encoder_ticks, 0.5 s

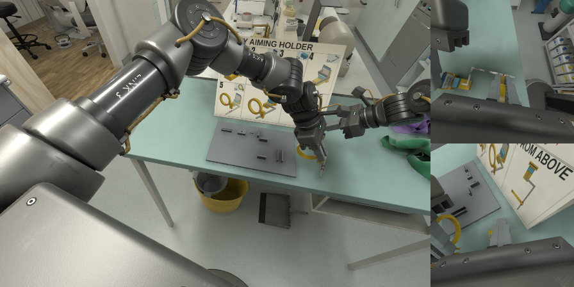R joints 84 18 -89 45 -58 34 -139, 703 -104 69, 8 71 -70, 99 -11 0, 0. L joints 102 -2 -127 73 -17 28 -91, 579 -117 69, -5 -60 -80, -100 10 -1, 10. Torso joints 755. Camera 119 32 547, 59 27 -76, 42 -91 0
3002,2256,1040,2562,1391,2429,462,0,3203,2029,603,2879,1858,2362,1010,10,755

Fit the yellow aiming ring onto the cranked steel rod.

3001,2248,1030,2548,1391,2434,459,0,3192,2022,598,2861,1861,2372,1000,0,755
